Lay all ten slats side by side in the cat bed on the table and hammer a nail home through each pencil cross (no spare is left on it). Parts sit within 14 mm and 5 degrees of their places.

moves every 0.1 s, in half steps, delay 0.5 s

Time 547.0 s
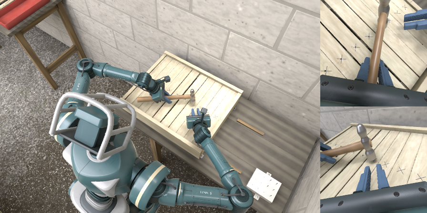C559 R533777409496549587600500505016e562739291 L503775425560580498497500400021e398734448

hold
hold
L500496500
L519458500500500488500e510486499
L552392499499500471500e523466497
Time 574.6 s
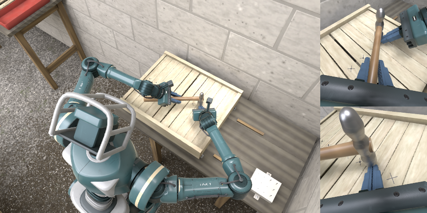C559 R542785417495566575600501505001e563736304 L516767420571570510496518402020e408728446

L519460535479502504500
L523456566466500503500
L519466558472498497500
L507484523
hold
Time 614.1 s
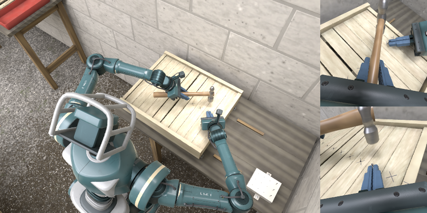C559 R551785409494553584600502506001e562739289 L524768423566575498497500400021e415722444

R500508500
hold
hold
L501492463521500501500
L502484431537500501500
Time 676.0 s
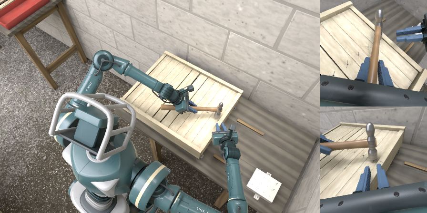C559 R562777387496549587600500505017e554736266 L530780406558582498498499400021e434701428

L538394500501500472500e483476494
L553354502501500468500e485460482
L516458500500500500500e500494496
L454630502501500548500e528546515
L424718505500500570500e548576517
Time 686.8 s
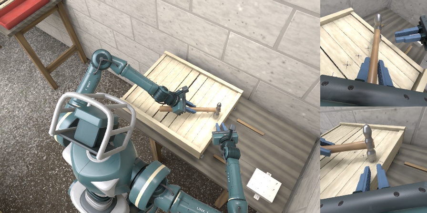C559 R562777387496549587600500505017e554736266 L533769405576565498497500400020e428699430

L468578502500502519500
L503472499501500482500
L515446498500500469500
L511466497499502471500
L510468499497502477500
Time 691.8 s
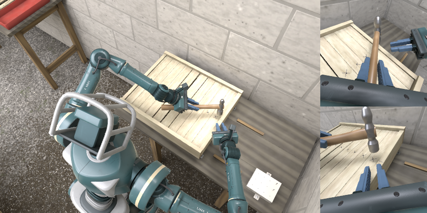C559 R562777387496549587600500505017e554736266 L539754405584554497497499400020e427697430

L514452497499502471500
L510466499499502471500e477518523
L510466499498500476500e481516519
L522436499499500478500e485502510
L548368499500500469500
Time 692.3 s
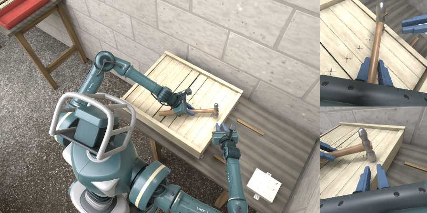C559 R562777387496549587600500505017e554736266 L531776405567575498497500400020e431699429

L552364499499500474500
L500502500501500514500
L440664503502500558500e539502479
L425696504503500560500e542538497
L466582503501500514500e511524509
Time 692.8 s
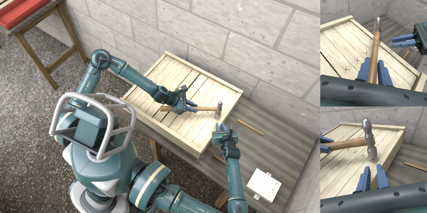C559 R562777387496549587600499505017e554736266 L536763405581559497497500400020e427699431

L498484499499500478500e478520524
L518440497498500468500e467530536
L518450504497500475500e473534533
L509460520499502483500
L500466535501502487500
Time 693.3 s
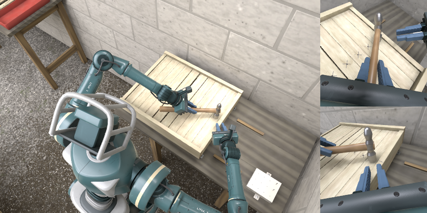C559 R562777387496549587600500505017e554736266 L530778405565576498497500400020e432699428

L496480549501500491500
L499492548
L500496531
hold
hold
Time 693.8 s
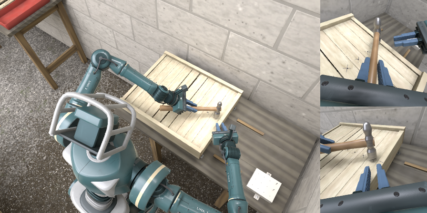C559 R562777387496549587600499505017e554736266 L533767407579561497496500400020e425703434

L509502461
L521492426499500495500e531522495
L546414436498500480500
L554354477501500472500
L504472500502500508500e510448464
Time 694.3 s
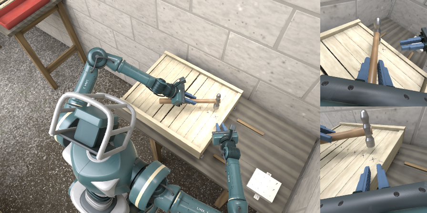C559 R562777387496549587600499505017e554736266 L533766415580560497497500400020e423702435

L441656501501500557500e537480466
L424702505501500564500e543522487
L467574504500500519500e513514501
L502474501499500483500e488494504
L515452498500500469500
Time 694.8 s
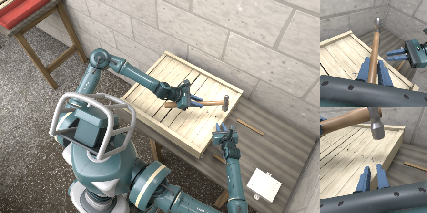C559 R562777387496549587600499505017e554736266 L541749405585552497497500400020e427696429

L511468497499500471500
L510466499497502477500
L523428500499502478500e484498507
L554362500501500468500e492468486
L550372498e501454472
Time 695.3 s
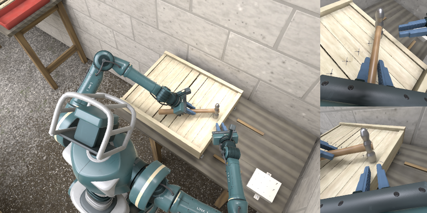C559 R562777387496549587600499505017e554736266 L532772405572570498497500400020e430698429

L494518499501500517500e518462466
L439668505502500558500e533524496
L427692505500500561500e532562520
L466576503499500513500e503540523
L498480499498500476500
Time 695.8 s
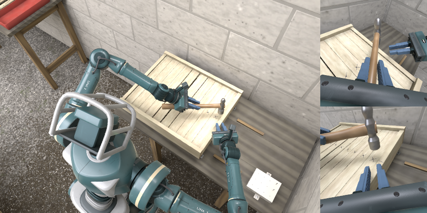C559 R562777387496549587600500505017e554736266 L541752405586551497497500400019e427695429

L520444498499500467500
L518452504499500474500
L507460519500500481500
L498464534499500486500
L496480549e477484503
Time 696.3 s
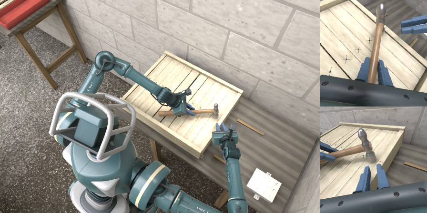C559 R562777387496549587600499505017e554736266 L531776405570572498497500400020e429702431

L500490549e489478495
L502494527e497492498
Le498504503
L500496500e497508505
Le497508505
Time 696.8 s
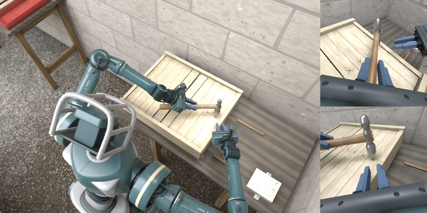C559 R562777387496549587600499505017e554736266 L533766410581559497497499400019e423703435

Le497510505
Le497508505
L500496500e497508505
Le497508505
R499494497498500503534 L500494500498498496500e497508505
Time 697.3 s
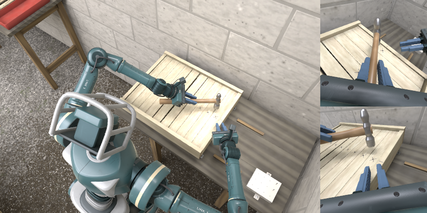C559 R562777387496549587600499505017e554736266 L533766415581559497497500400019e423701434

R500478493491502511500 L499482502492490498500e495504504
R498460492485506517500 L499472502485482498500e493498503
R495446497481508524500 L499462502479476499500e493494500
R490444505476510528500 L498460503477474500500e491492499
R484454518475510529500 L493460508477472500500e489490498
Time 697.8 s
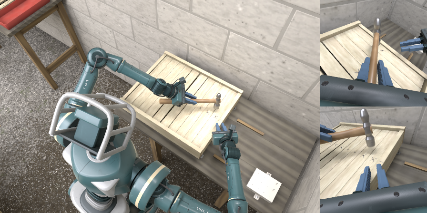C559 R562777387496549587600500505017e554736266 L533766415581559498497500400019e423701434

R479466531475510529500 L489464510478472498500e488492500
R474472543475508529500e525480571 L486466512478472498500e486492501
R470474550475508529500 L482472515477472500500e485492502
R470474554475510529500 L479476515477472500500e485494502
R470474554475510529500 L476482516478472501500e485494502
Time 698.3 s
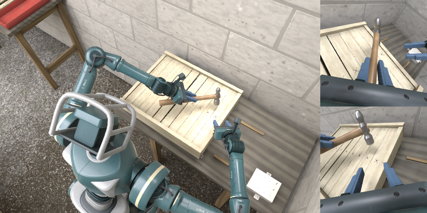C559 R561766387491561579598519497051e556733271 L533759416579561504517484403019e421698433

R470472554476510528500 L474484519478472501500e482494503
R468472553476510528500 L471482520478472498500e479494504
R468472553476508528500 L469484521478472498500e477494503
R468472553476508528500 L469484521478470501500e477494503
R470470554476510528500 L469484521478472501500
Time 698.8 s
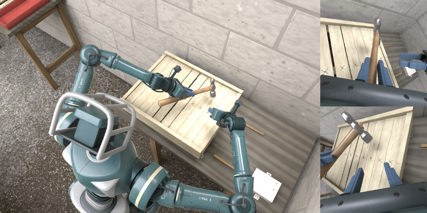C559 R553758399478573564588543481051e562728292 L528752419575565512543466417019e417695433

R470470554475510529500 L469482521479472499500
R467470555477510530500 L469484521479472499500
R468470553478510529500 L470484519478472501500
R470468554476510528500 L472486518481474500500
R470470554476510528500 L477486514486478501500
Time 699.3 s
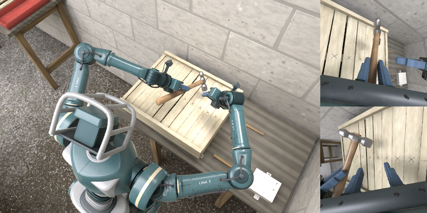C559 R545751414463578550573558463051e561722315 L520749424569571518565452440019e411693434

R468476549476510528500 L486492508492488498500
R468486541480508525500
R459506533489504514500
R457520525495502504500
R474516512 L501496498503500499500
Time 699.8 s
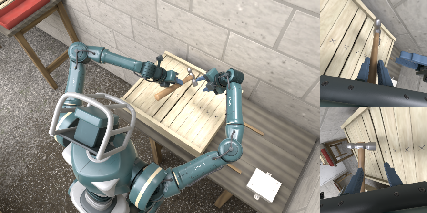C559 R537743428445575536551565443051e551718339 L512745430562576520578445469019e405692435

hold
L500496500503500499500
hold
R496504502500500500495
R486520508499502502500
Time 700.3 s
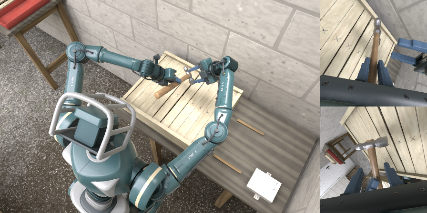C559 R527743438436571530539563433051e544719350 L511745430561576520578444473019e405692435

R474536512497504501500
R466542514
R462536512
R469528509
R481516505
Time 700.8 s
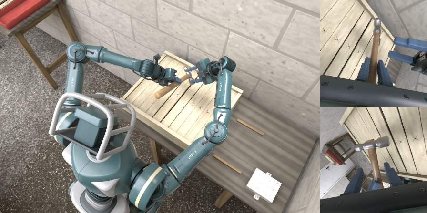C559 R526744438436571530539563433046e544720350 L511745430561577521579445473019e405692435

R490508501499500502500
hold
hold
R500498500500500500460
R500498500500500500460
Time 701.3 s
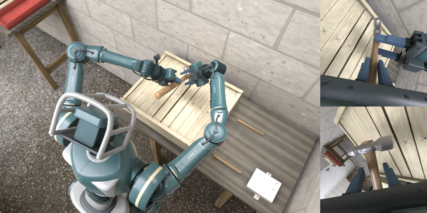C559 R518753441437571530538562432046e545724351 L511745430561577521579445473019e405692435

R500498500501500498460
hold
R501498498500500500500
hold
R500500500
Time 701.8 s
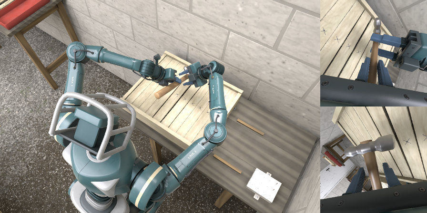C559 R518754441436571530537562431036e544724351 L511745430561577521579445473019e405692435

R500500500
hold
hold
L500500500500500500525
hold
L500500500
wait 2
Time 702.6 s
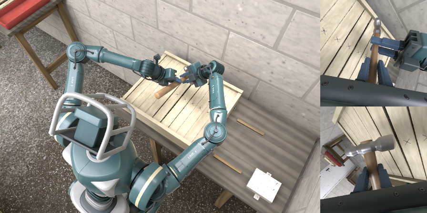C559 R518754441436571530538562431023e544724351 L511745430561577520579445473019e405692435

hold
L497494505500500500515
L485476524
L470460545
L453456558e445502506
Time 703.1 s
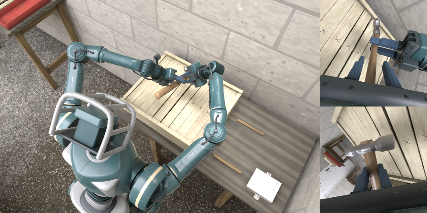C559 R518754441436571530538562431023e544724351 L512745430561577520579445473044e405692435

L440462564
L424476566
L416492566
L420500559
L438502544
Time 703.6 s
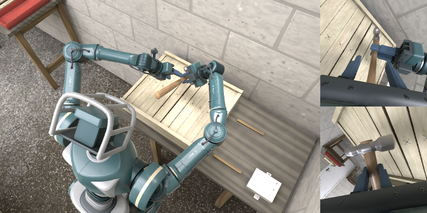C559 R518754441436571530538562431023e544724351 L506738438561577520579445473059e398693436

L467500524
L490500508
hold
hold
hold
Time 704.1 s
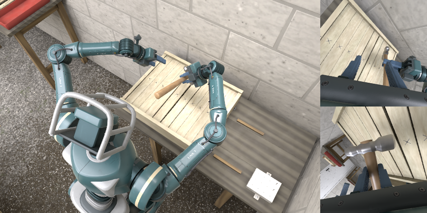C559 R518754441436571530538562431023e544724351 L487735454561576520578444473059e378700439

hold
B500500505
B502499518
B503498534
B504498548
B505497559
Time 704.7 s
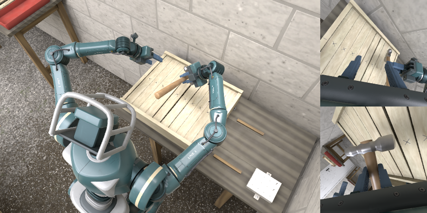C559 R518754441436571530538562431023e544724351 L486735455561577520579445473059e377700439

B506496568
B506496572
B506497571
B506497567
B505497559
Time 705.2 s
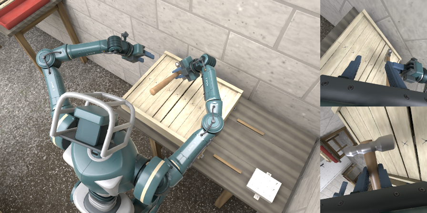C559 R503754452433571521546562437023e542724366 L470735462558577528582445483059e365700431

B504497546
B503498533
B502499517
hold
hold
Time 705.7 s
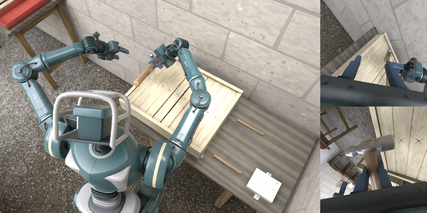C559 R472754468430571503561562450023e531724394 L438735469549577542583445504059e344700413

hold
hold
R530504481499514497500
R565508462498530492500
R591508447499540490500
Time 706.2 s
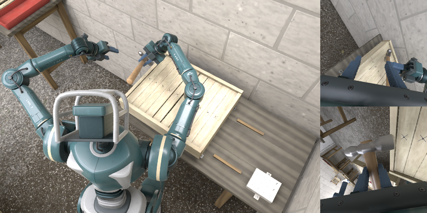C559 R465754471430571499564562454023e528724400 L430735469546577544583445509059e339700408

R594508442497542489500
R595508441496544491500
R595508443497542489500
R596510442497542489500
R595510441497542489500
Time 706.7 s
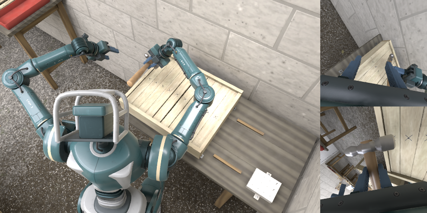C559 R476756464434575512557559443023e544722390 L430735469546577544583445509059e340700408

R597508440497544489500
R597508440496544488500
R597510440496544488500
R596510442497544489500e526510408
R599508441494546491500
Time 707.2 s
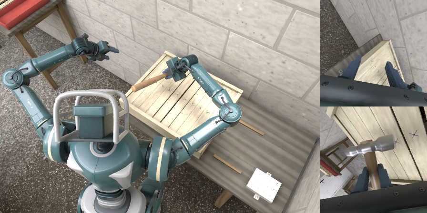C559 R501759448452581533535553422023e564720365 L430735469546577544583445509059e339700408

R599508436489550495500
R599510436485554498500
R598510435484558500500
R598508435483558501500
R599510434481558500500
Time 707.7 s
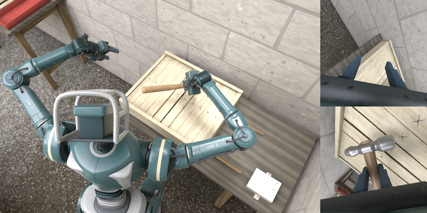C559 R527761432476586545505548412023e572723340 L430735469546577544583445509059e339700408

R599510434481558500500
R597508433482560503500
R596508430482560503500
R596508430481560500500
R594508431481558500500
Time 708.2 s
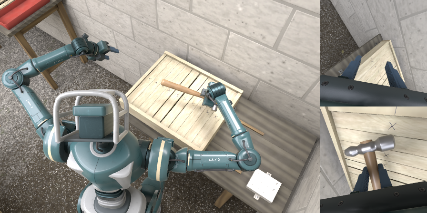C559 R552765415499592539458535416023e573730323 L430735469546577544583445509059e339700408

R595510429480560502500
R594512431480560502500e496510488
R592516430480562502500e497508493
R588520429480562502500e499504497
R582526431482560503500e500500500
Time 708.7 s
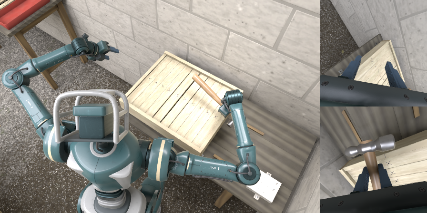C559 R577768396514597520419522446023e572735313 L430735469546577544583445509059e339700408

R580534434487554506500e498506499
R579540436492546509500
R575548438497542510500
R570554439497542510500
R566558442497540510500
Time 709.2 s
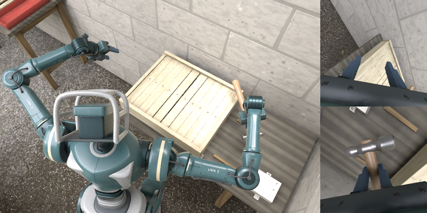C559 R601773378515599495401515495023e571737311 L430735469546577545583445509059e340700408

R563562442495540511500
R562566444497540512500
R559566449498540511500
R552564461498532508500
R541562478497522505500
